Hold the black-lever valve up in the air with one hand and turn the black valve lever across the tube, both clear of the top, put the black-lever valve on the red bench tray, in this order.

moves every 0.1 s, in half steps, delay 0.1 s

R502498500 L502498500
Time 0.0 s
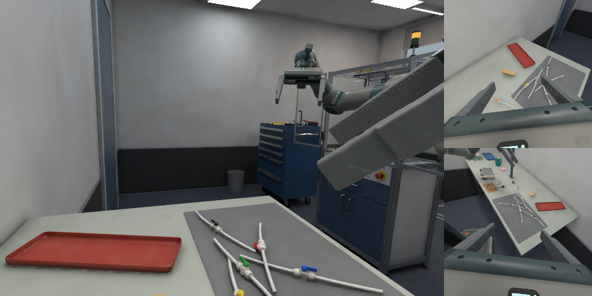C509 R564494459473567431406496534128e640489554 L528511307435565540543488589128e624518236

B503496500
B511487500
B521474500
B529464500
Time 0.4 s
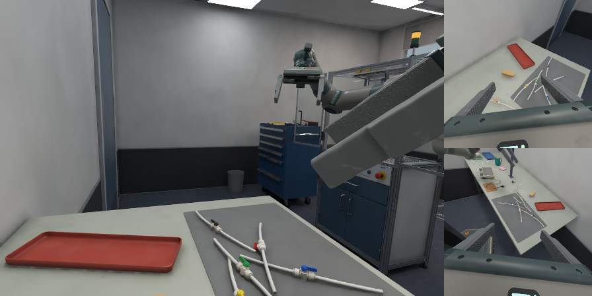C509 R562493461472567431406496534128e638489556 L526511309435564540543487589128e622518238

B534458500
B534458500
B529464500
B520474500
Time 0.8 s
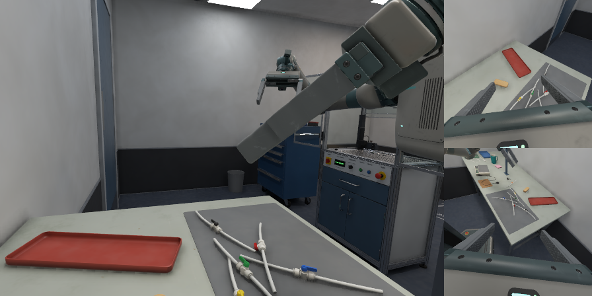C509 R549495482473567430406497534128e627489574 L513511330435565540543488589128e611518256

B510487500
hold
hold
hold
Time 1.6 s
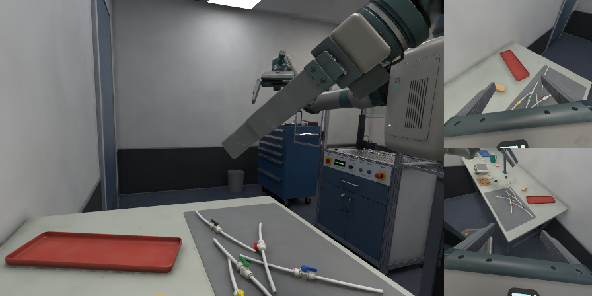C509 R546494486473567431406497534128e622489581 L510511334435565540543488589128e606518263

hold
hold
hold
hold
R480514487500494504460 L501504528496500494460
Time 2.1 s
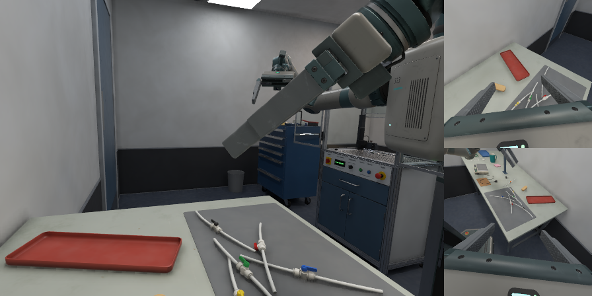C509 R546494486473567431406496534128e622489581 L510511334435565540543488589128e606518263

R459528471500486510460 L500512554492500488460e431484518
R439542460502480512460 L496518576485500484460e395490537
R429548456502478514460 L493526590483502481460e372504560
R422552450503476516460 L493528598481504479460e360510578
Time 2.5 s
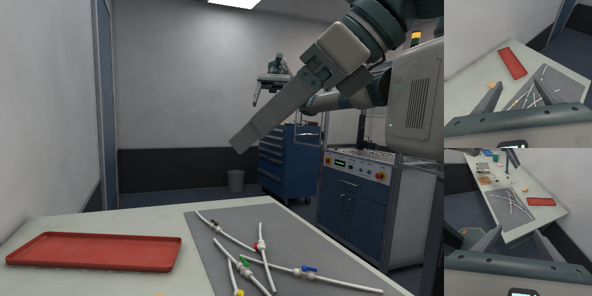C509 R541498482474566429404492528083e615493579 L510513341439570537542489590079e597516265

R418556445503474518466 L493534606481506477476
R412560441503472520500 L494542612479508477500e365496596
R406562439503470522500 L492554612477512477500e383472584
R404564439503470522500 L491566606477516477500e400460575
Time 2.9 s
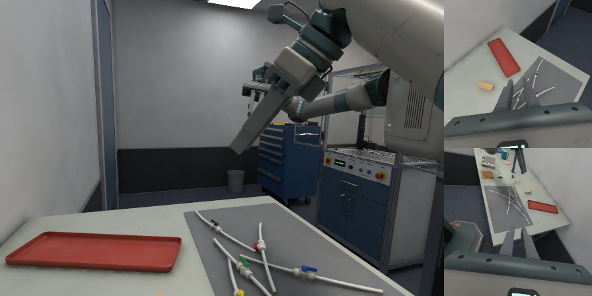C509 R526508473480565427402483512018e599502570 L508520359450581530544494590026e573518280

R404566439503470522500 L491578596477520477500e416462569
R406566437503472522500 L493588588479522477500e428480572
R406564437503472522500 L490598576479526477500
R404564439505472522500 L490606568481530479500
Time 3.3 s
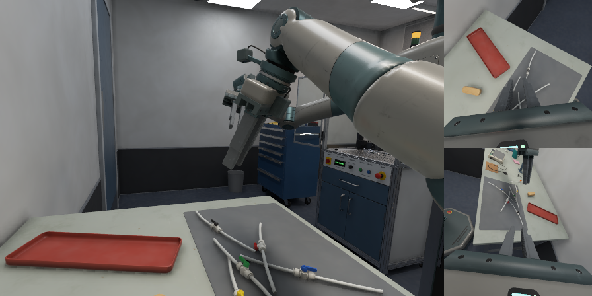C509 R509519463486563424404471493018e584511557 L506532376465591522552500585026e558511292

R404564439505470522500 L488614554483534481500
R404564439505470522500 L487618544485536482500
R408562441503472522500 L489618532488536484500
R414558445503474520500 L489612526490534488500
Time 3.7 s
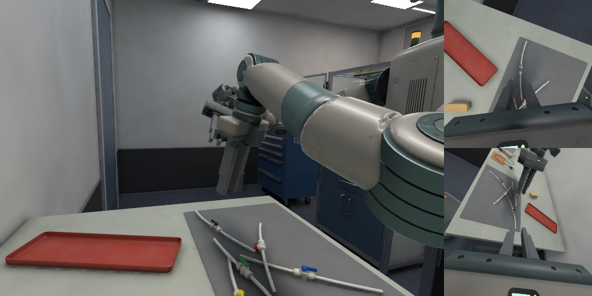C509 R493531452493563423412460476018e570515541 L503552387481597517567501574026e551516304

R437542460502482514500 L493580516492526492500
L498544508
R490506494502498504500 L502512502
hold
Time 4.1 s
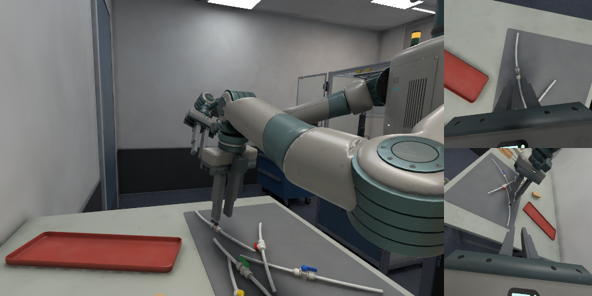C509 R480539444498564423419453464018e560515527 L501567390490599514579500562026e550521310

hold
hold
hold
hold
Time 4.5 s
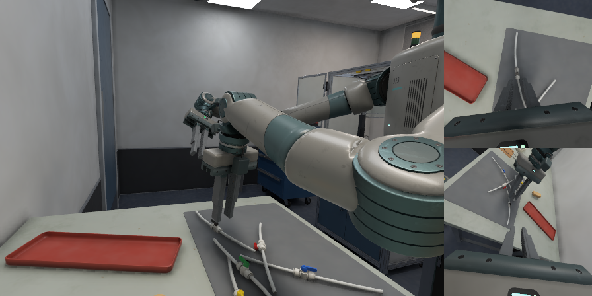C509 R480539444497564423419453464018e560515526 L502568390489598514579500561026e550521309

R502494502 L502496500
hold
hold
hold
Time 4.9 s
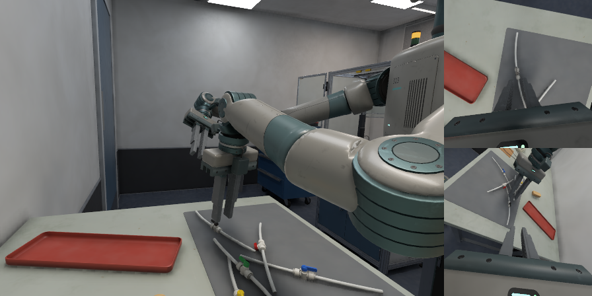C509 R480539444497564423419453464018e560515527 L502568390489598514579500561026e550521309

L502526500
L502552500
L502560500
L502544500500502500500
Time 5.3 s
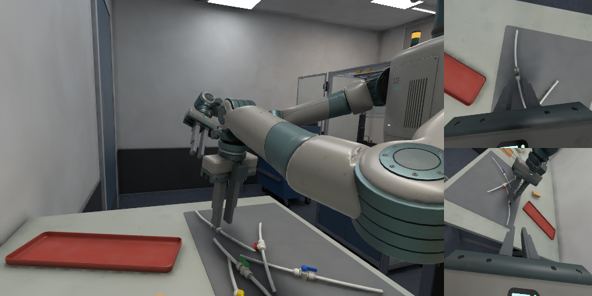C509 R480539445497564423419453464018e560515527 L502573390489598514579500561026e551523309

L502526500
L502518500
L502516500500500500500
L502514502
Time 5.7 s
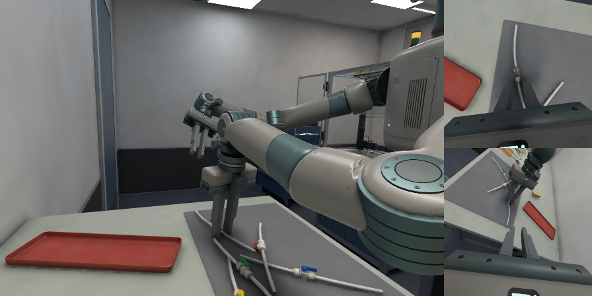C509 R480539445497564423419453464018e560515527 L502578390489598514579500561026e552526309

L502510502
hold
hold
L504504502500498500474
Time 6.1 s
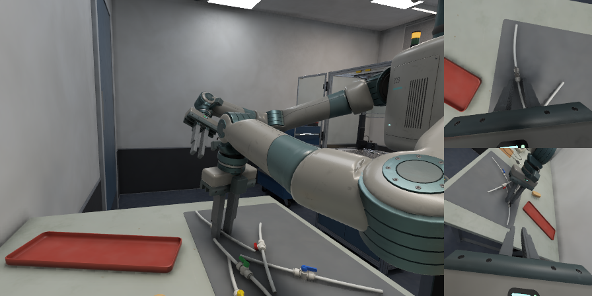C509 R480539444497564423419453464018e560515526 L501578390489598514579500561026e553526310

L504498502
L504496502
hold
R504496500
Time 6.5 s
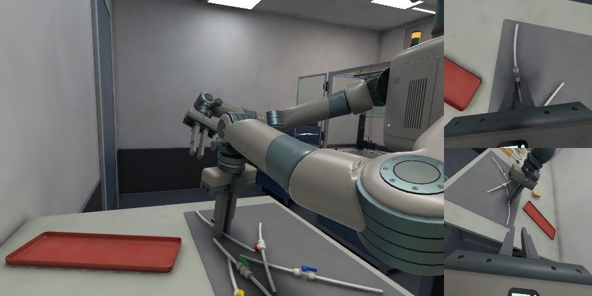C509 R480539444497564423419453464018e560515526 L502578390490599513579500561013e552526310

hold
hold
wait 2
R504496490502500498500 L496478506
R505492480504500494500 L490456514
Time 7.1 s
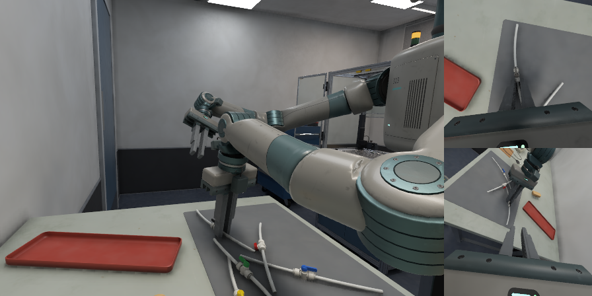C509 R480539444497564423419453464018e560515527 L502578390489598514579500561013e553526310

R505488466506498488500 L479428527504502504500
R505486460505498484500 L469414537508506508500
R504484450507498482500 L461414543514510514500
R506482442509498480500 L459422545521514521500
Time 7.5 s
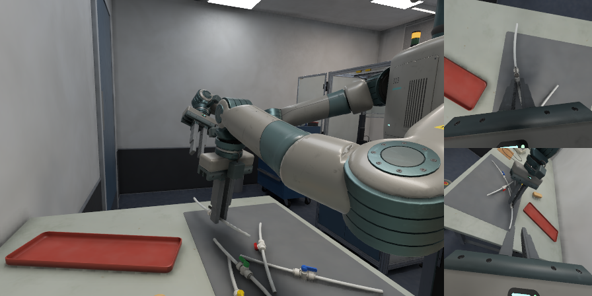C509 R480538440501566425417459462018e557512522 L499569394488598516580500561013e549522312

R508480438511496478500 L459434547525518525500
R508478436511496476500 L459436545527518527500
R508480436511498476500 L461440545527518527500
R506480438509498478500 L461440545527518527500
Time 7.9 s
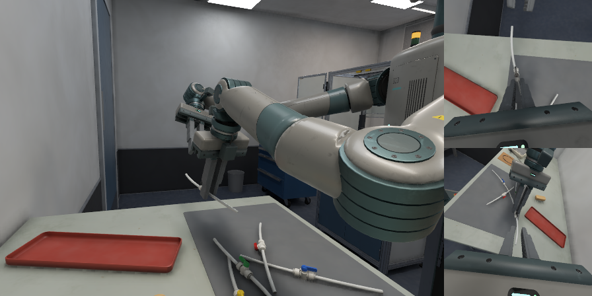C509 R481535430512569429413472459018e550506511 L491557402478593529585504553013e547519312

R506482444509498480500 L465446543525516525500
R506482452507498482500 L469450537523514521500
R507488468 L481466525514508516500
R505492484
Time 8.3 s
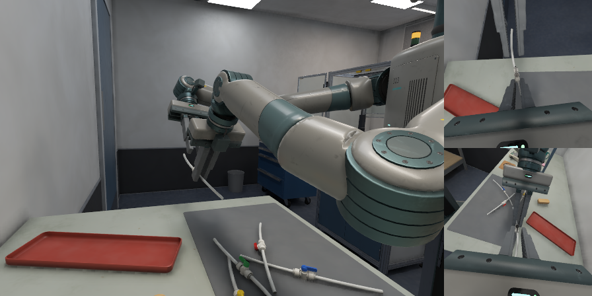C509 R482532419522571433411486456018e545499497 L485547409468584545589509545013e548520311

hold
hold
hold
hold
